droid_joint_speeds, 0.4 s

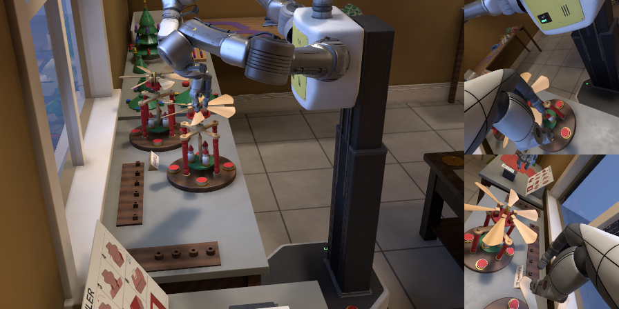R joints 92 89 -82 123 120 -49 -23, 544 -258 371, 0 0 -100, 35 94 0, 10, tips 16 32 134, 17 69 136, 7 47 80, -11 44 71. L joints 92 76 -76 122 140 -69 -66, 465 181 364, 1 -1 -100, 55 84 0, 17, tips 15 -28 134, 17 -74 136, 7 -47 80, -10 -43 72. Torso joints 774. Base. Camera 542 1748 1015, -9 -88 -47, -99 12 -2

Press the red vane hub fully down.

[0.00, 0.00, 0.00, 0.00, 0.00, 0.00, 0.00, 0.91, 0.000, 0.000, 0.000, 0.000, 0.000, 0.000, 0.000, 0.000, 0.000, 0.000, 0.000, 0.000, -0.05, 0.10, 0.01, -0.02, 0.02, -0.08, -0.11, 0.84, 0.000, 0.000, 0.000, 0.000, 0.000, 0.000, 0.000, 0.000, 0.000, 0.000, 0.000, 0.000, 0.000, 0.000, 0.000, 0.000]
